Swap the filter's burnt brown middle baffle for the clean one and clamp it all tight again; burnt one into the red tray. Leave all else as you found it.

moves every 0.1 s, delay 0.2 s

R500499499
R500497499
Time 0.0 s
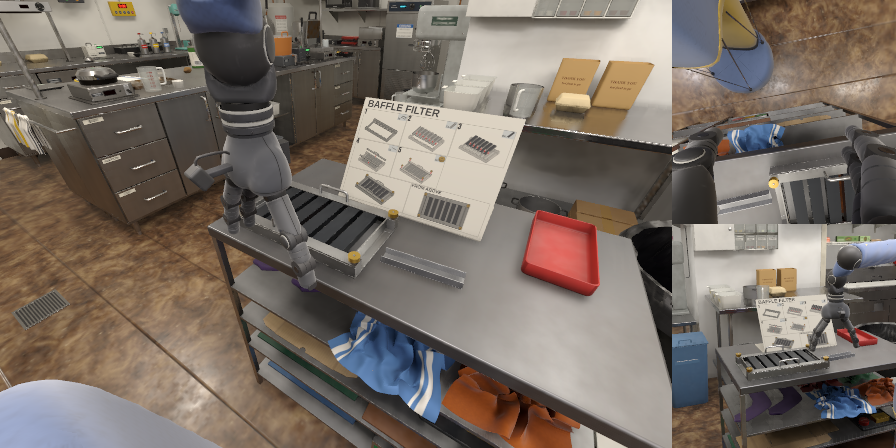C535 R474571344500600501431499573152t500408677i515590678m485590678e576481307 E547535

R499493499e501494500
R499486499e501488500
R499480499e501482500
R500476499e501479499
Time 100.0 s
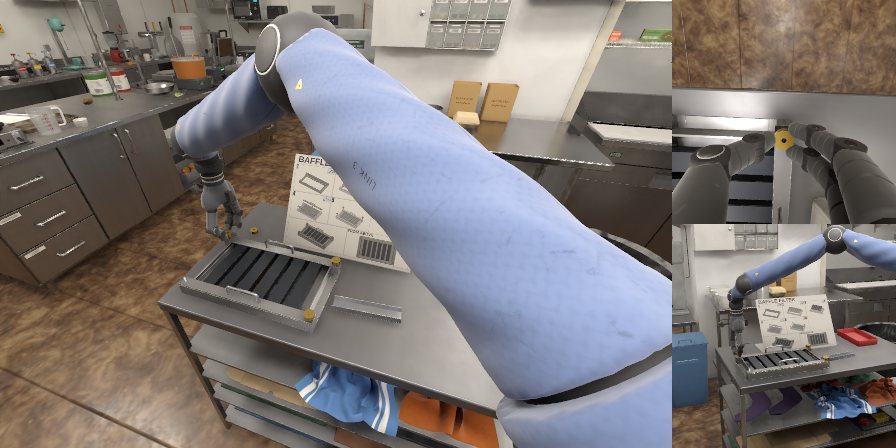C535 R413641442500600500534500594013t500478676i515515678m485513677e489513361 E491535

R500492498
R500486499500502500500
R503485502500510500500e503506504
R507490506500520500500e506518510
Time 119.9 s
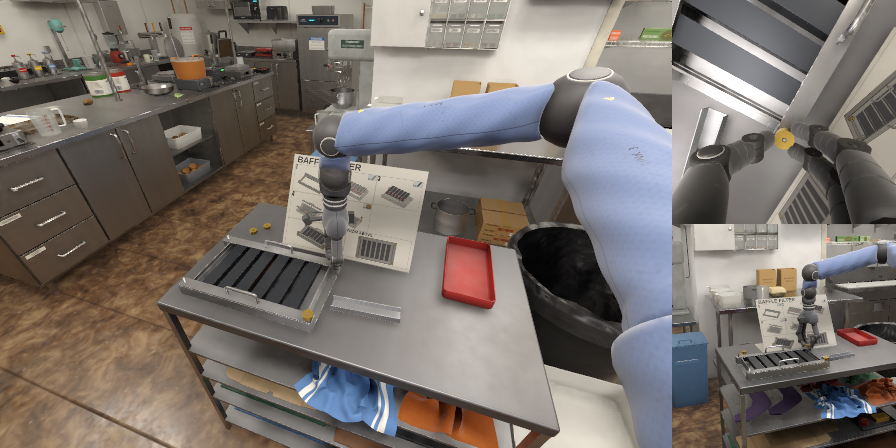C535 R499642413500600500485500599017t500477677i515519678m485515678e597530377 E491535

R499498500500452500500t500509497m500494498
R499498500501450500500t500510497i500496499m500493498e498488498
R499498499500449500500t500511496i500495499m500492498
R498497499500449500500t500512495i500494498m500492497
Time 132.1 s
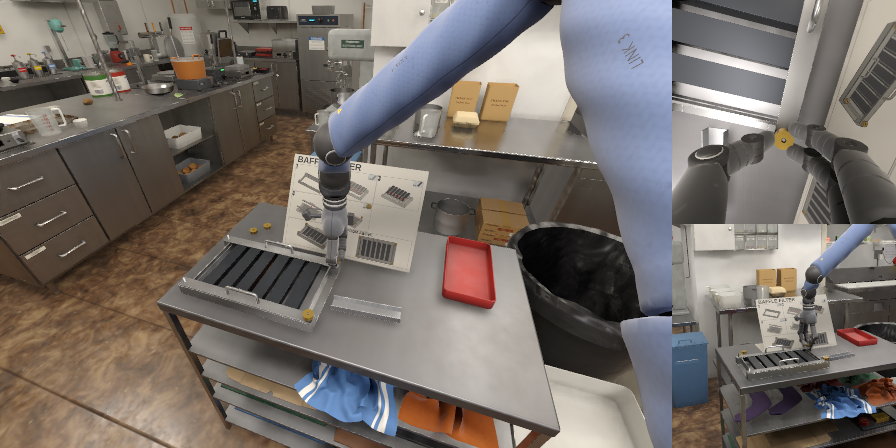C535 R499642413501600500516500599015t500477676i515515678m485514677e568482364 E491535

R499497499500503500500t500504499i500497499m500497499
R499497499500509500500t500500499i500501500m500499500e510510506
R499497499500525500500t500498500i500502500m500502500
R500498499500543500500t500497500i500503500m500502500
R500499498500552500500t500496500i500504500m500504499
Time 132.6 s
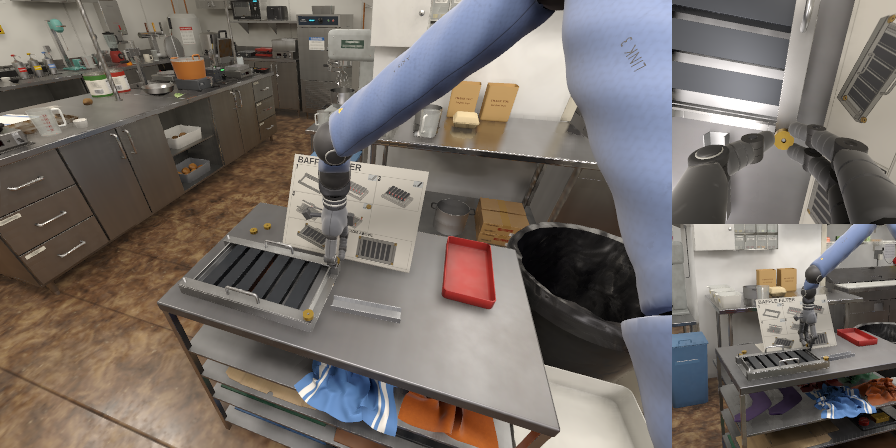C535 R499642413500600500525500597017t500476676i515516678m485515678e569483365 E491535

R500500499500553499500t500495500i500509500m500509500
R499499499500553499500t500497500i500508500m500509500e512519508
R499499499500553499500t500501501
R499499499500553500500t500502500m500503500
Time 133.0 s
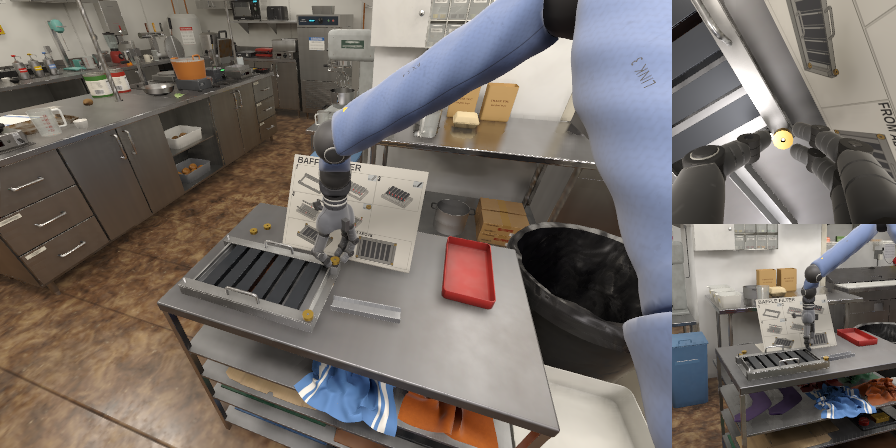C535 R499642413500600500589500546030t500471676i515523678m485523678e578493369 E491535

R500500499500553500500t500502500e513519506
R500499499500552499500
R499498498500552499500
R499499499500552499500
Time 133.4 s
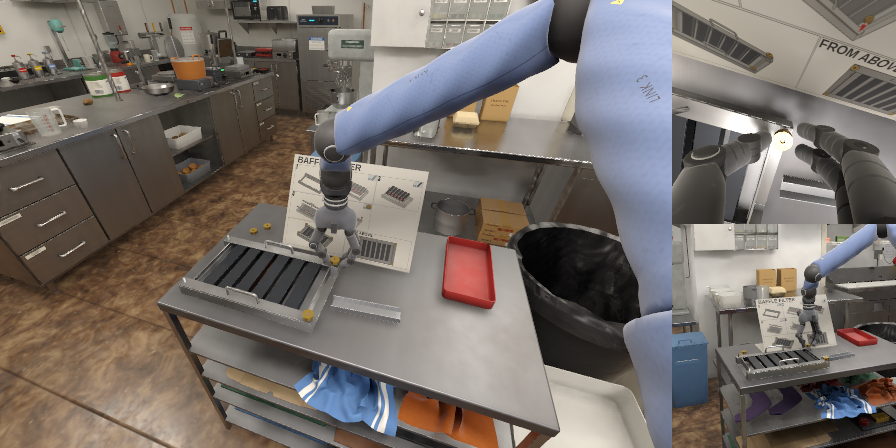C535 R499641413500600500596500472030t500473676i515526678m485526678e584499371 E491535

R500499499500552500500e510518505
R499499499500551500500
R499499499500550500500
R499500499500550499500e507518505
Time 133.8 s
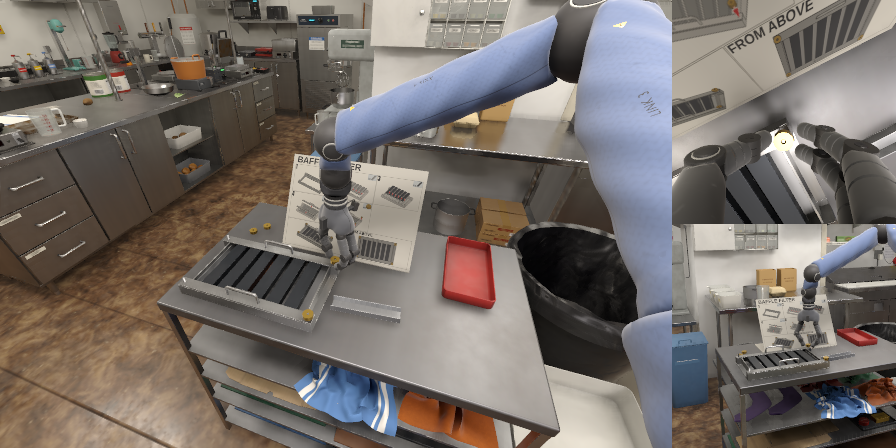C535 R499641413499600500559500419030t500473676i515526678m485526678e588505372 E491535

R499499499500550499500
R499499498500550499500
R500499498500550500500e505517504
R500499498500550500500
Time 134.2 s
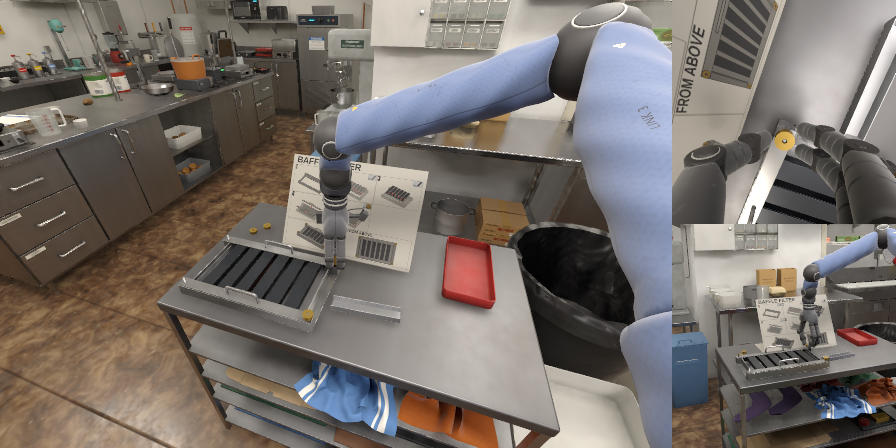C535 R499641414500600500490500401030t500473676i515526678m485526678e591511374 E491535

R498498499500551500500e504514503
R499499499499550499500
R499499499499550499500
R499499499500550500500e504515503
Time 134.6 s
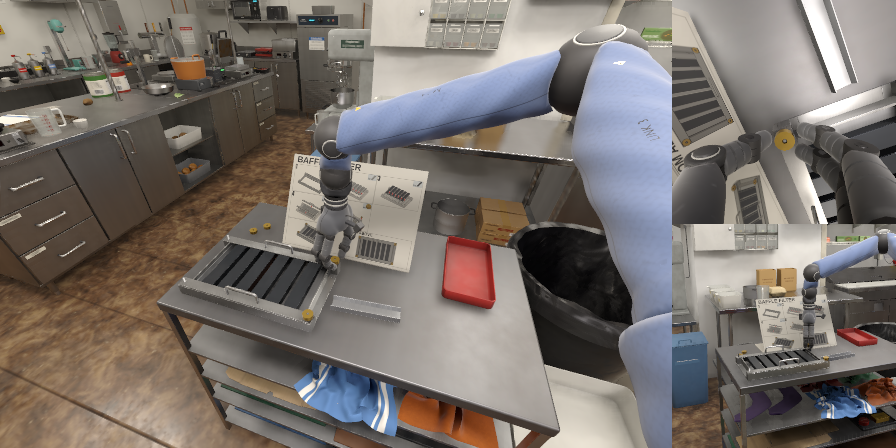C535 R499641414500600500420500440030t500473676i515526678m485526678e594518375 E491535

R499499499500550500500
R499498499500551499500
R499499499500551499500e501513503
R499499499500550499500
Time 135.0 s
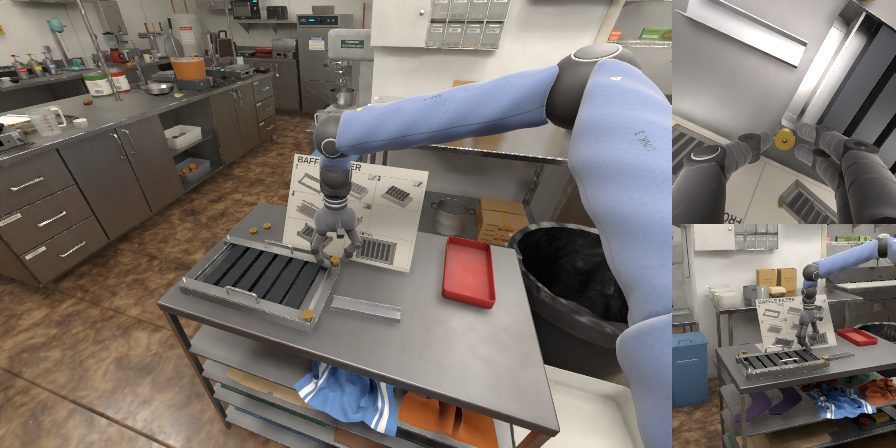C535 R499641414500600500400500509030t500473676i515526678m485526678e596524376 E491535

R498498498500550500500
R499499498500550500500e502513502
R499499499500550500500
R499498499500550499500
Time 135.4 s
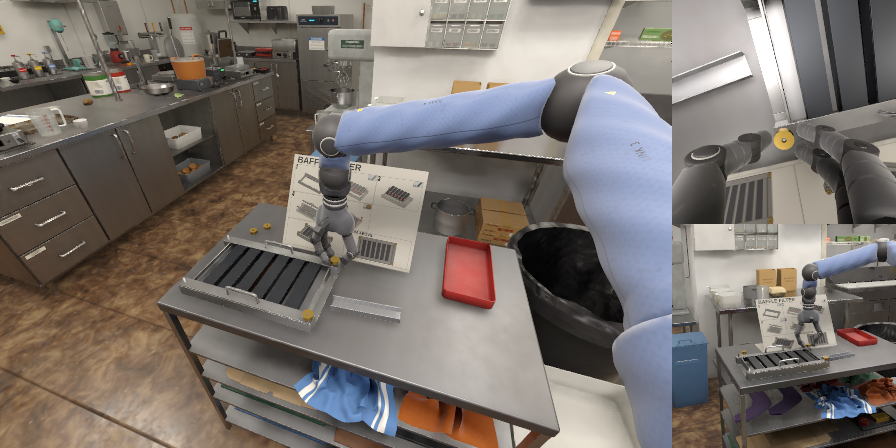C535 R499642413500600500431500573030t500473676i515526678m485526678e597529377 E491535

R499499499500551499500e501512502
R499500499500539500500
R499498499500520500500
hold
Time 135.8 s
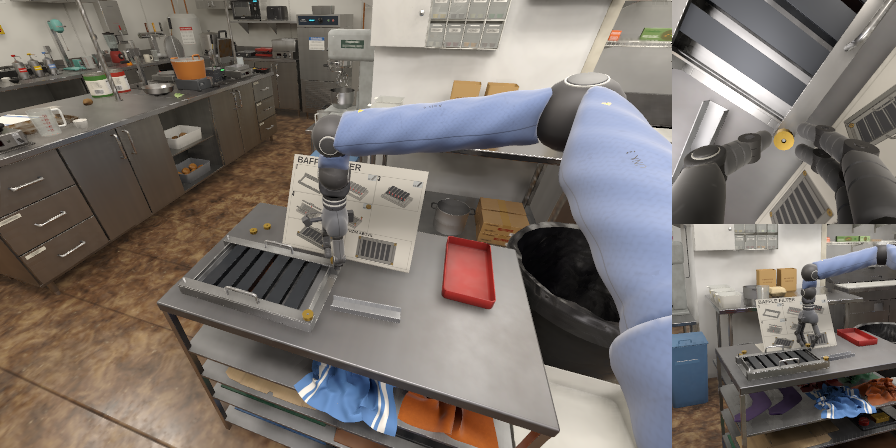C535 R499642414500600500492500600030t500473676i515526678m485526678e598533377 E491535

hold
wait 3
R500500499
hold
hold
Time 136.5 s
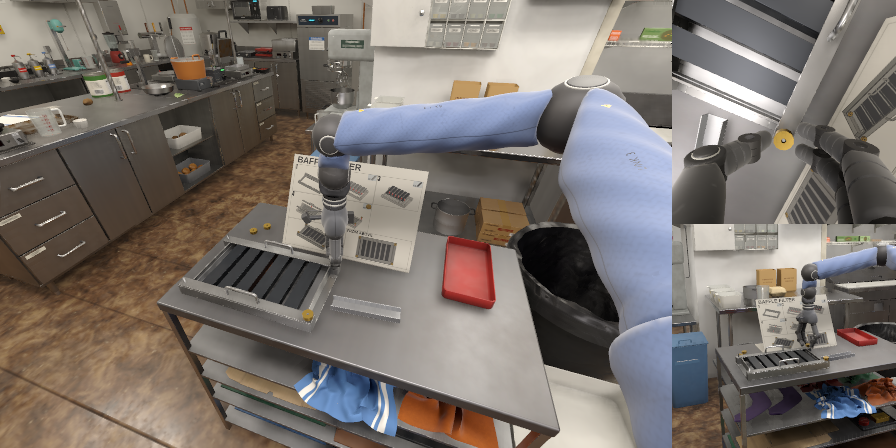C535 R499641414500600500497500600030t500473676i515526678m485526678e598533378 E491535

hold
R499499498t500505500i500494499m500496500e498497500
R499499498501499500500e499492499
Ri500495500m500496500e499494499
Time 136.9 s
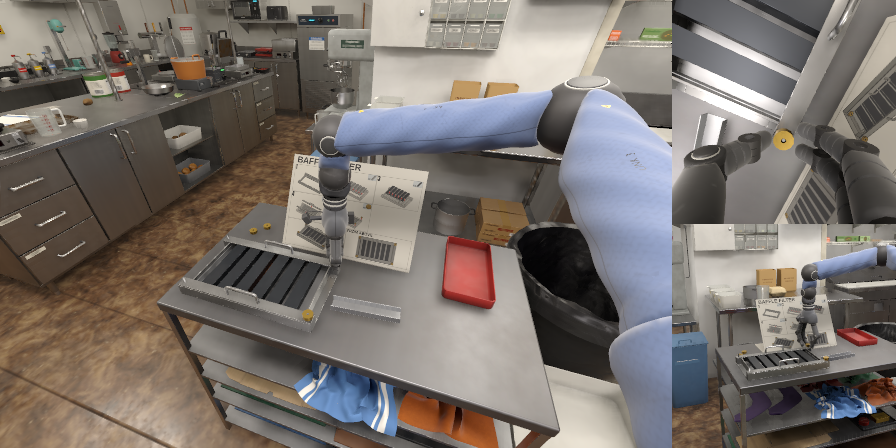C535 R499642414500600500497500600030t500473676i515526678m485526678e598533378 E491535

R499498499500499500500t500499500i500496500m500496500
R499499499500498500500i500496500m500496500
R499499499500497500500i500495500m500496500
R499499499500495500500i500496500m500496500
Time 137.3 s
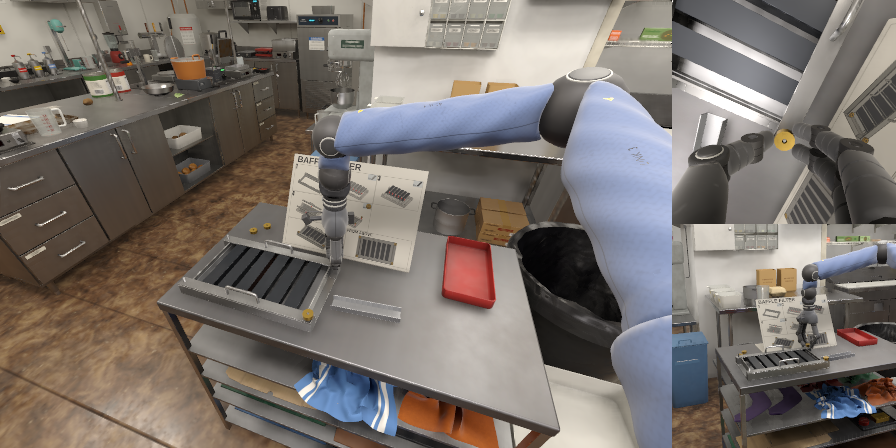C535 R499642414500600500495500600022t500475677i515519678m485520678e597530377 E491535

R499498499500491500500i500501500m500496500
R499498498500479500500i500501500m500496500
R499499498500466500500m500495500e500493499
R499499499500456500500t500504499i500496499m500498499
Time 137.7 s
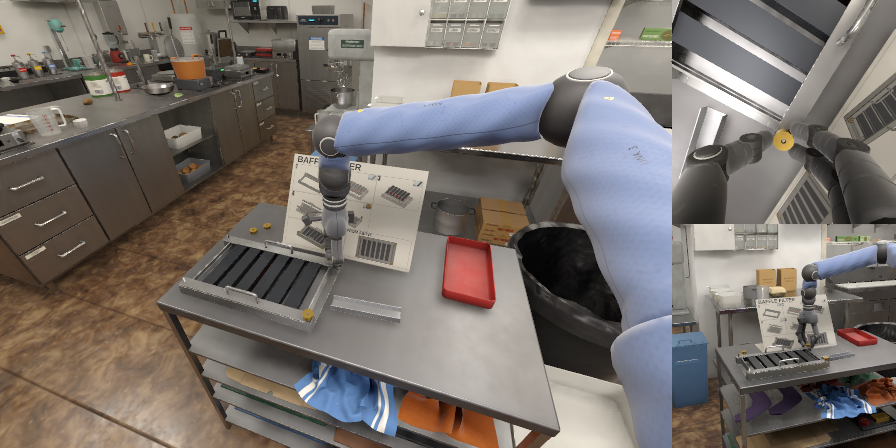C535 R499642413500600500484500599020t500475677i515518678m485517678e597530377 E491535

R499498499500451500500t500509498i500492498m500495498
R498498498500450501500t500512496i500490497m500494497e497492499
R499498498500449501500m500493497
R498498498501449500500t500510496i500491497m500492497e496488498
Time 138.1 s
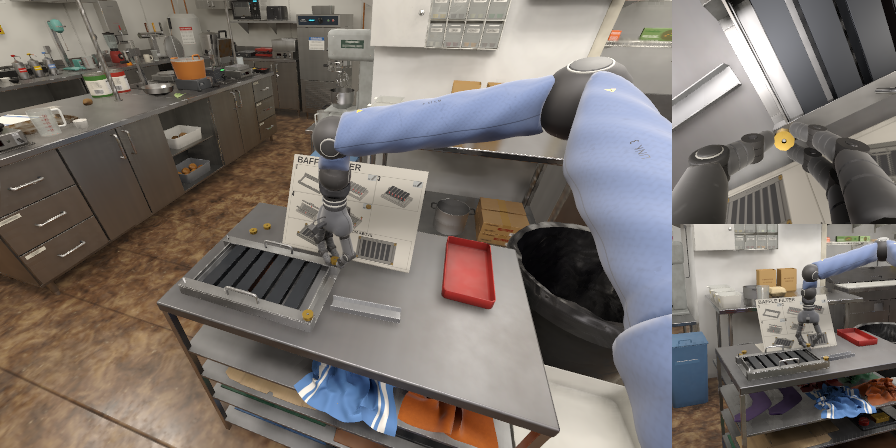C535 R499642413500600500422500563014t500478676i515516678m485514677e596526376 E491535

R498498498501449500500
R498498498500449500500e494489499
R499498498500450500500
R499498498500449500500e494487498
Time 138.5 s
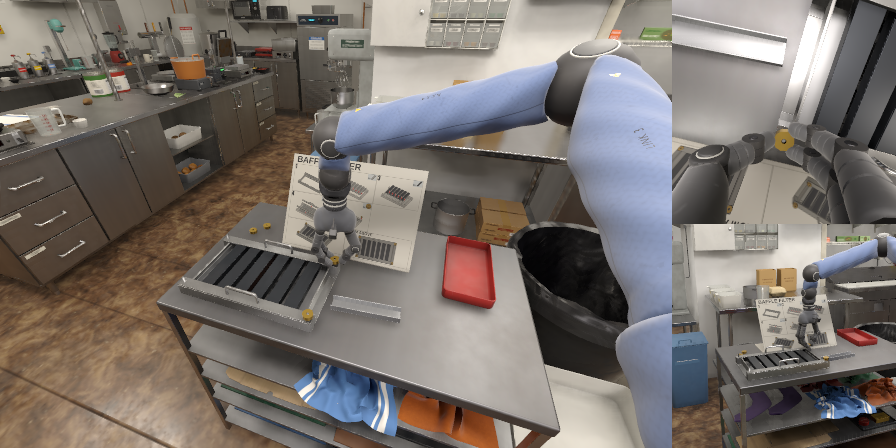C535 R499642413500600500400500494014t500478676i515515678m485514677e594520376 E491535

R499498498500448500500
R499498498500448500500e493487498
R499498498500449501500
R499498498500449501500e492488498
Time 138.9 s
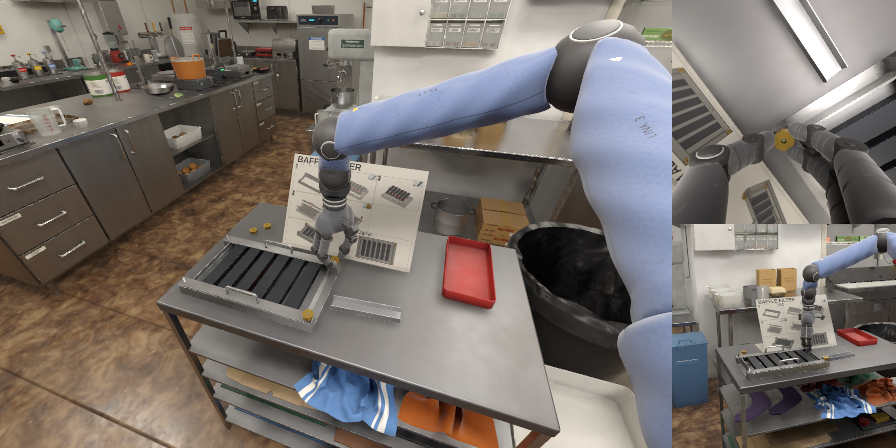C535 R499642413500600500430500428014t500478676i515515678m485513677e592514375 E491535

R499498498500449500500
R499498498501449500500e490485497
R499498498500449500500
R499498499500449500500
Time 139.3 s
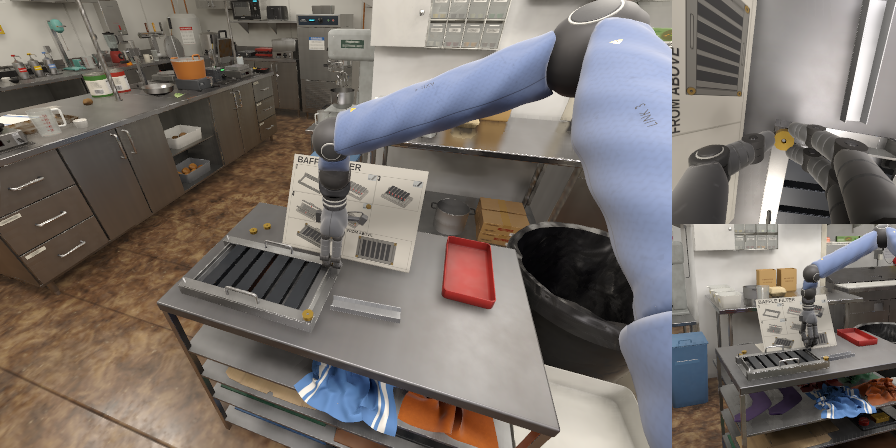C535 R499642413500600499487499401014t500478676i515515678m485513677e590510374 E491535

R499498499500450501500e491487497
R500498499500450501500
R499498499500448501500
R499498499501449500500e489486496
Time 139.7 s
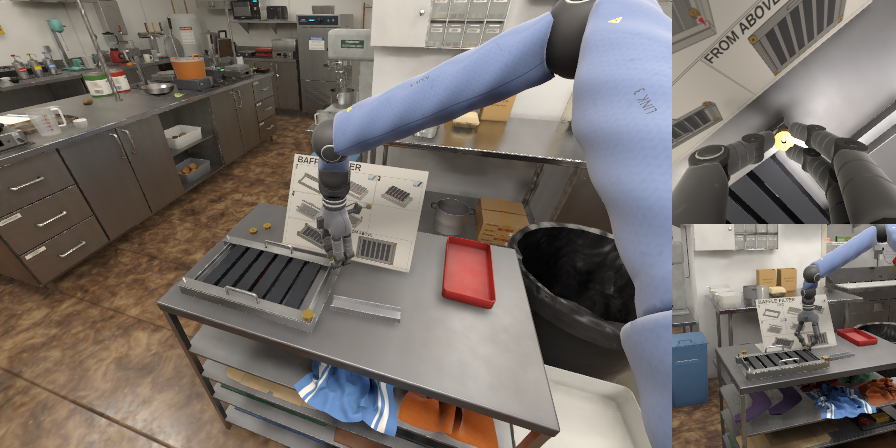C535 R499642413500600499565499424014t500478676i515515678m485513677e584501372 E491535

R499497499501449500500
R499497499500449500500e487484495
R500498499500448501500
R500498499500447501500e486484494
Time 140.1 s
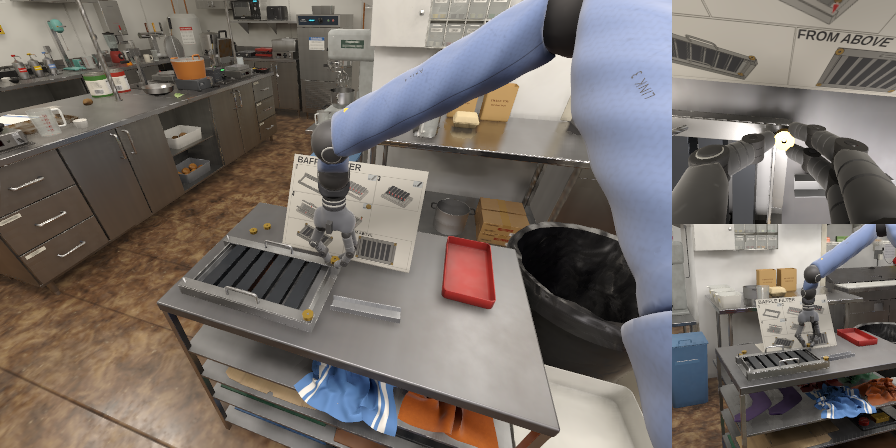C535 R498642413501600500598499479014t500478676i515515678m485513677e581496370 E491535

R500497499500447500500
R499497499500447500500
R499498499500447501500
R500497499500447501500e484486494
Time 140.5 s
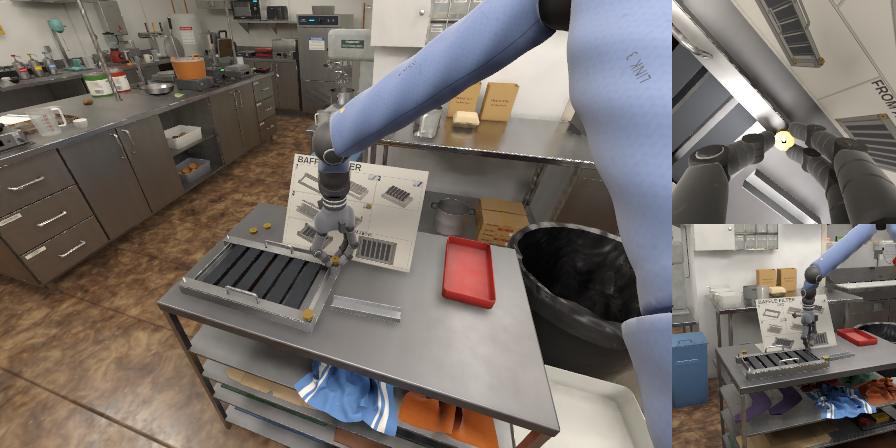C535 R499642413501600500579499561014t500478676i515515678m485513677e573487367 E491535

R500497499500447500500
R499497499500461500500
R499497499500481500500
hold
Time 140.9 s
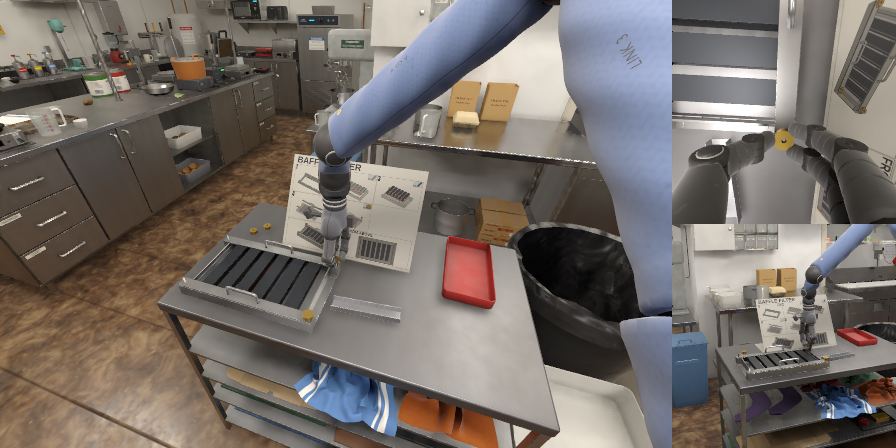C535 R499642413501600500521500598014t500478676i515515678m485513677e566481364 E491535

Rt500509497i500492497m500494498
Rt500506498i500494498m500496498
R499498499500502500500t500503499i500497499m500498499
R499498499500505500500t500500499i500501500m500500499e508509505
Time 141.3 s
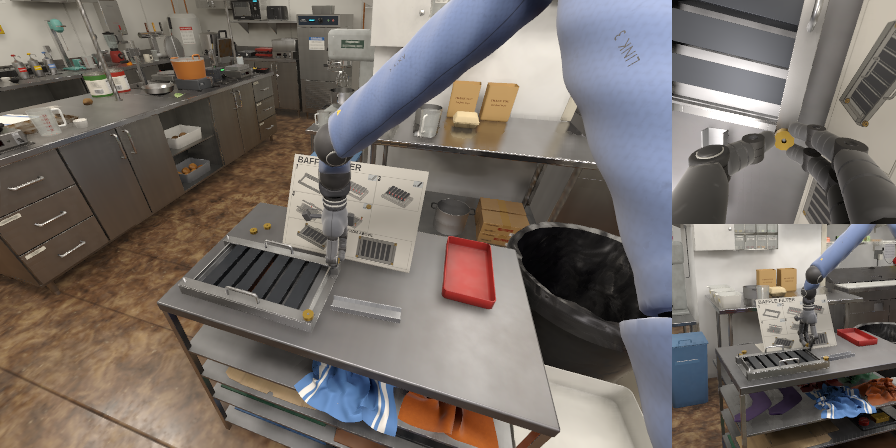C535 R499642413501600500517500599014t500478676i515515678m485513677e566481363 E491535

R499498499500518500500t500499500i500502500m500501500e527526513
R498499498500537500500t500497500i500503500m500502500e547551522
R499500499500549500500t500496500i500504500m500503500e551563524
R500500499500552499500t500494500i500508500m500508500
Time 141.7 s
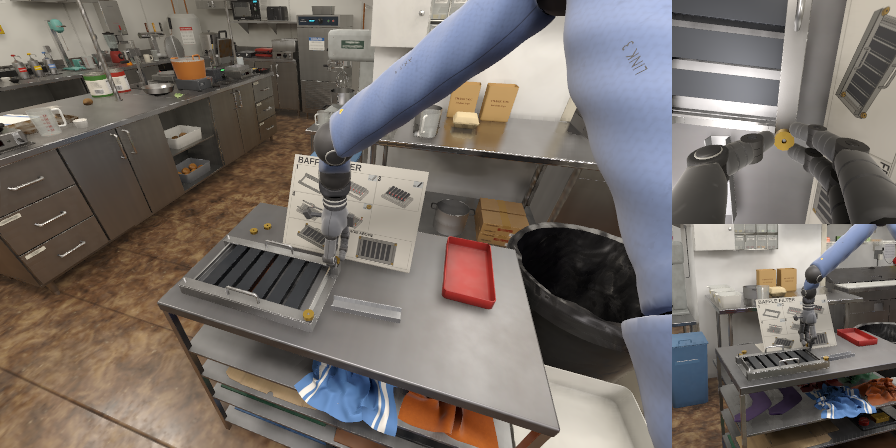C535 R499642414500600500542500591018t500476676i515517678m485517678e577490368 E491535

R499499498500552499500t500498501i500508500m500509500
R497498498500552499500t500501500m500507500
R499499498500551499500t500502500i500502500m500503500
R500500499500550500500t500501500
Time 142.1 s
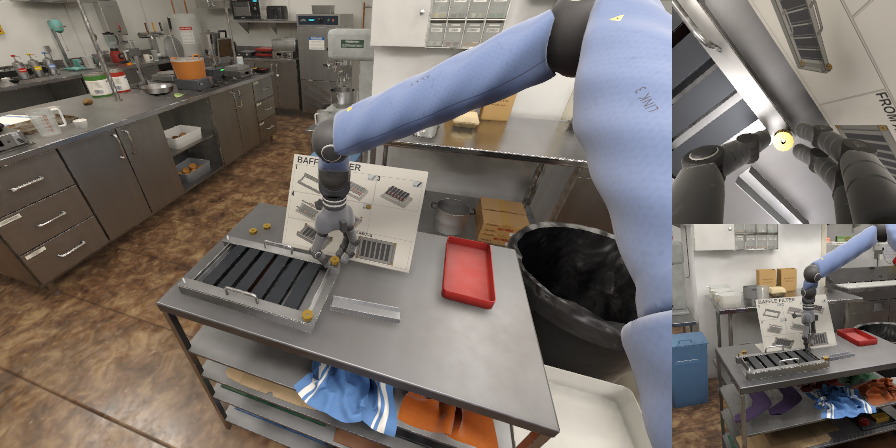C535 R499642413500600500593500537030t500472676i515525678m485525678e587505372 E491535

R500500499500550500500
R500499499500551499500e506517504
R499499499500550499500
R498499499500550500500e506514503
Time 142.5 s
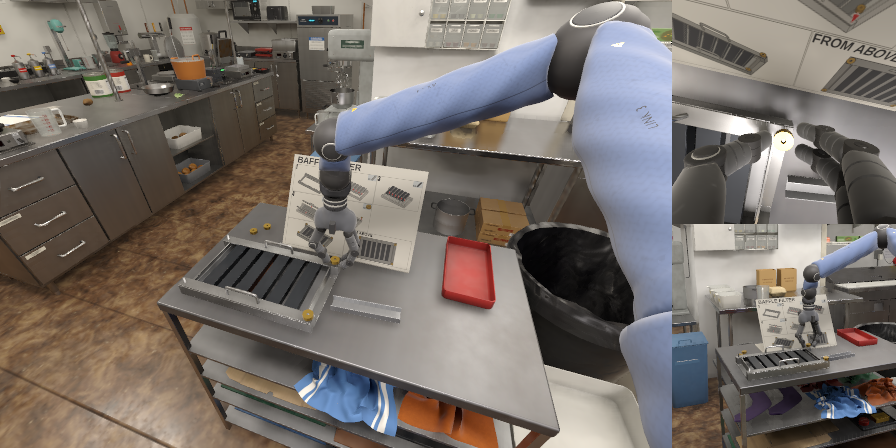C535 R499642413500600500594500465030t500473676i515525678m485526678e591512374 E491535

R500499499500551500500
R500498499500548499500e501506502
R500499498500546499500
R498498499500546500500e502510502
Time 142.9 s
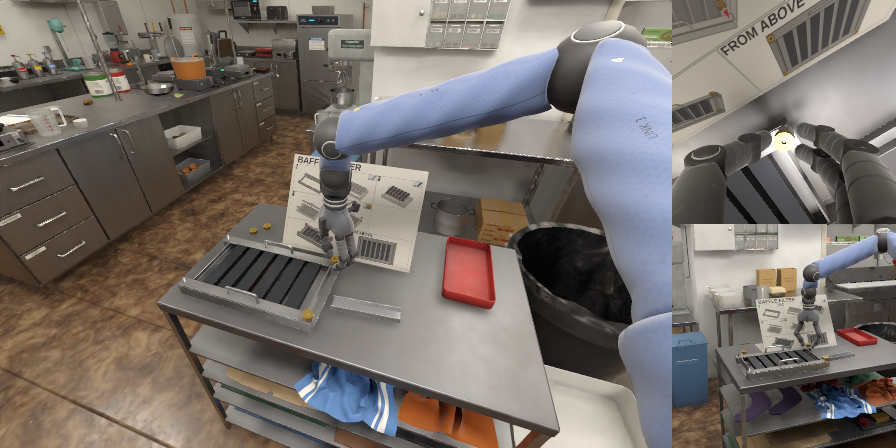C535 R499642413500600500547500412030t500473676i515525678m485526678e593516375 E491535

R499500499500548500500
R500499499500550500500
R499499499500551500500e504515503
R499499499499551499500
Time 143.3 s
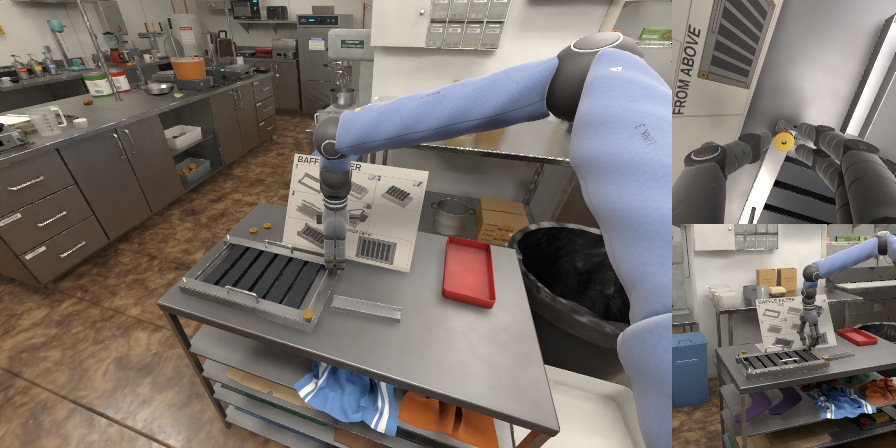C535 R499642413499600500480500402030t500473676i515525678m485526678e595521376 E491535

R498498499499550499500
R499499498500551500500e504514502
R499499499500550500500
R499498499500545500500
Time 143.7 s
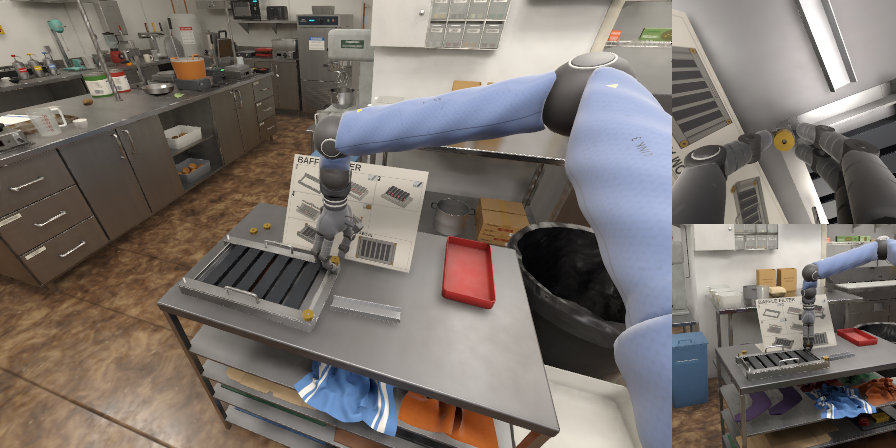C535 R499642413499600500419499441030t500473676i515525678m485526678e597526376 E491535

R499499499500527499500
hold
hold
hold
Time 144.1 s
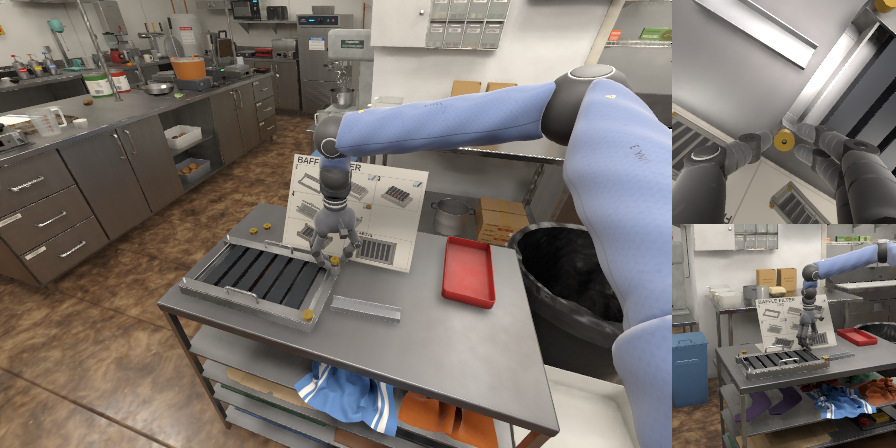C535 R499642413500600500402500479030t500473676i515525678m485526678e597529377 E491535

Rt500505500i500495500m500495500e499495499
R499498499e496490499
R498497500500499500500i500495500
R499498499500498500500t500499500i500495500m500495500
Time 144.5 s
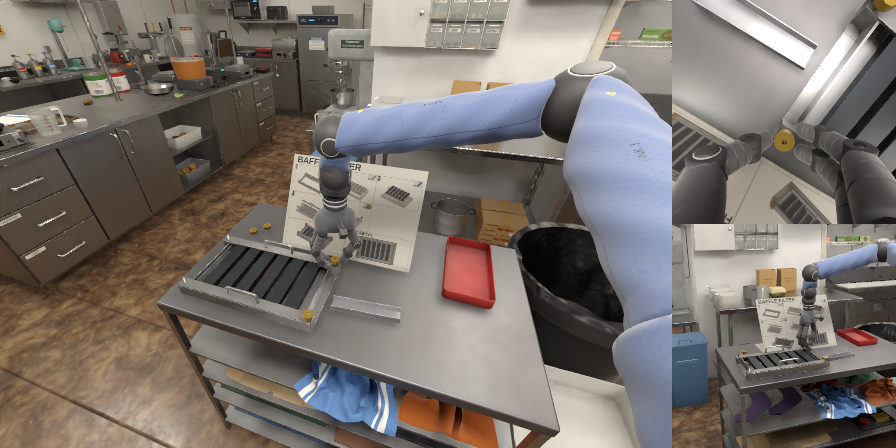C535 R499642414500600500402500479024t500476677i515522678m485523678e596527377 E491535

R499499499500498500500i500495500m500495500
R499499499500497500500i500495500m500495500
R499498499500495500500i500499500m500495500
R499498499500491500500m500495500
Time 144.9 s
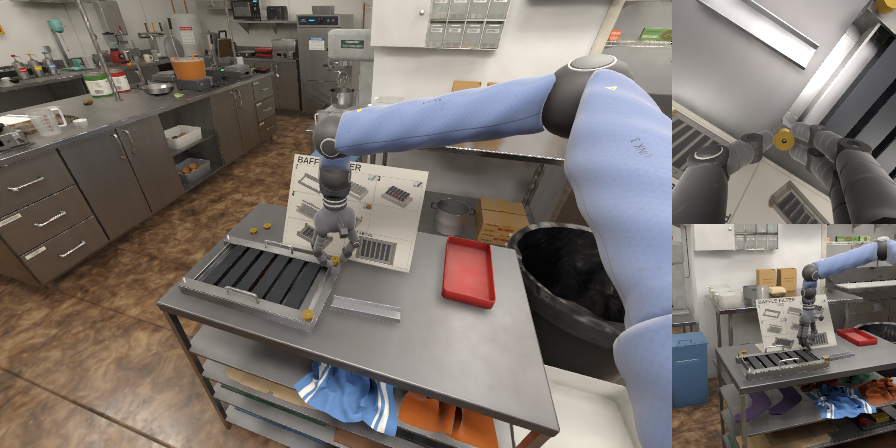C535 R499642414500600500403500476020t500475677i515518678m485517678e596526377 E491535

R499499499500479500500m500495500
R499499499500465500500t500503499i500497499m500499499e497493499
R499498498501455500500t500507498i500493498m500496498
R500498498501452500500t500511497i500490497m500494497
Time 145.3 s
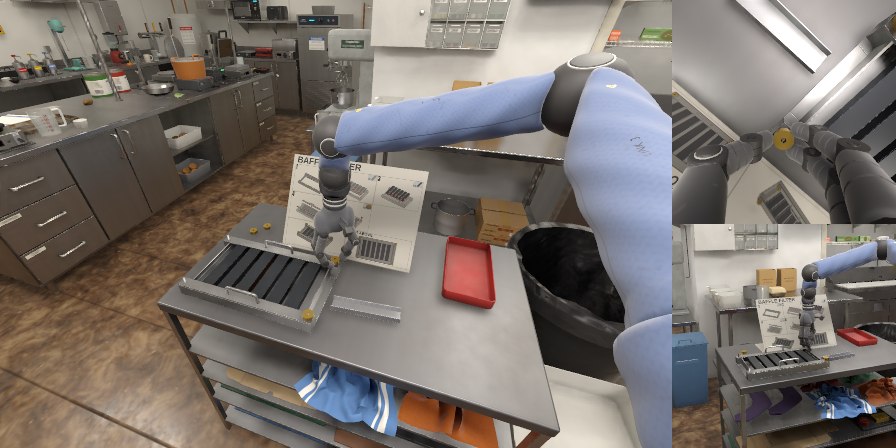C535 R499642414500600500414499449018t500475677i515518678m485513678e595524376 E491535

R499498499500449500500t500511496m500493497e497487498
R500498499500449500500t500511496i500491497m500492497
R499498499500449500500
R499498499500449500500e495488498
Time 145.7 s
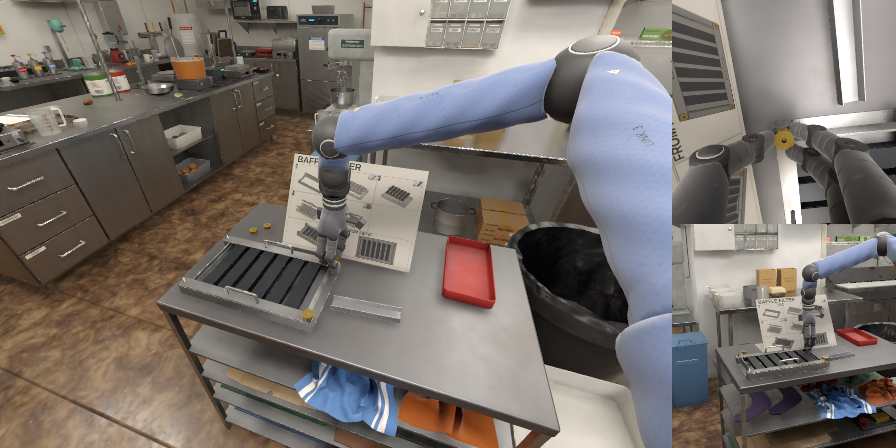C535 R499642414500600500461500408014t500478676i515516678m485513677e594520376 E491535

R499498499500449501500
R499498499501449501500e494486497
R500498499501449500500
R499498500501450500500
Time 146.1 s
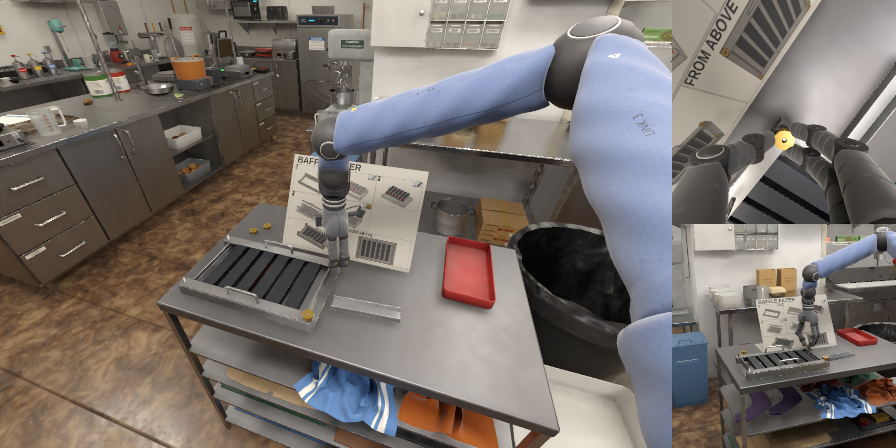C535 R499642413500600499533499406014t500478676i515516678m485513677e592515375 E491535

R499498500500450500500
R499498500500449501500e490486497
R499498500500448501500
R499497500501449501500
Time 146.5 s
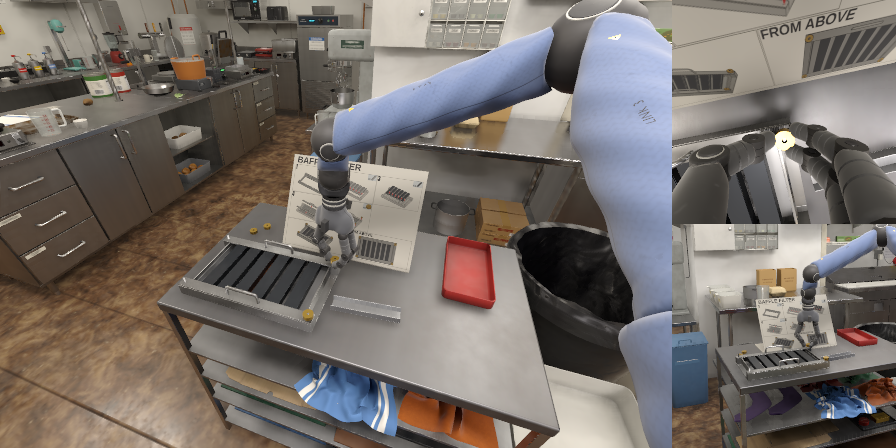C535 R498642413501600499588499453013t500478676i515516678m485513677e588509374 E491535

R499498500501449501500
R498498500500450500500e488485496
R498498500500449500500
R498498500500448501500
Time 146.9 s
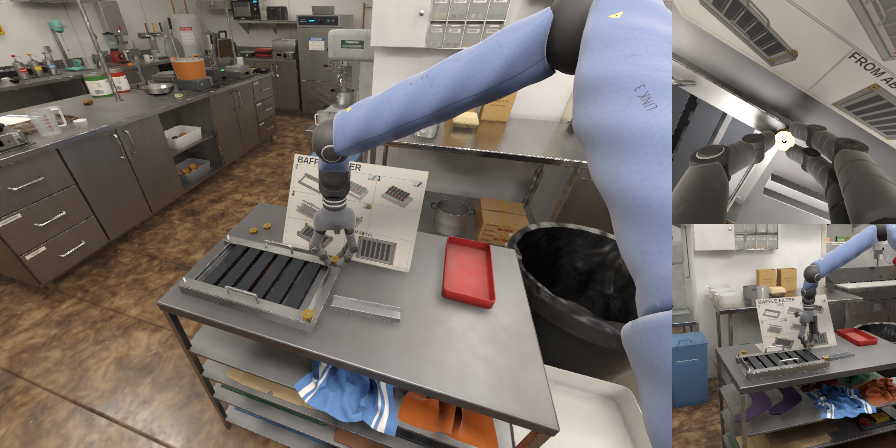C535 R499642413500600500597500524013t500478676i515516678m485513678e585502372 E491535

R498498500500449501500e489485495
R498498500501452501500
R498497500501461501500e496495499
R498496500500470500500
